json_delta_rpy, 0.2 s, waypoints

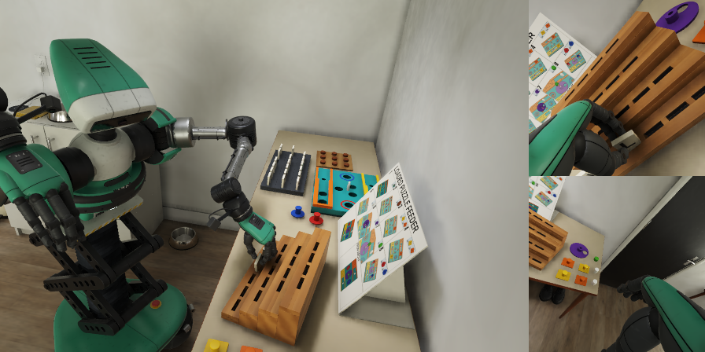R 438 -348 366, 0 0 -100, 100 0 0, 96, tips 15 -12 123, 21 106 124, 4 106 125, -13 107 122, -28 104 102. L 602 80 63, -2 13 -99, -99 -13 0, 12, tips 15 -32 124, 24 -59 125, 6 -59 125, -10 -43 56, -22 -42 51. Base. Camera 972 -601 755, -42 77 -48, 86 51 7

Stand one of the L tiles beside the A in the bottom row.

{"right": {"position": {"x": -0.5, "y": 0.7, "z": 0.4}, "rotation": {"roll": 0.0, "pitch": -0.2, "yaw": 0.0}}, "left": {"position": {"x": -5.1, "y": 8.6, "z": 30.0}, "rotation": {"roll": 0.1, "pitch": -0.3, "yaw": -0.1}, "grip": 0.20, "thumb": {"thumb_x": 0.0, "thumb_y": 2.9, "thumb_z": 1.0}, "index": {"index_x": 0.0, "index_y": -4.9, "index_z": 0.0}, "middle": {"middle_x": 0.0, "middle_y": -6.3, "middle_z": 0.5}, "ring": {"ring_x": 0.0, "ring_y": 0.0, "ring_z": 3.5}, "little": {"little_x": 0.5, "little_y": 1.5, "little_z": 3.0}}, "base": {"forward": 0.1, "left": -0.1, "turn_left": 0.0}}
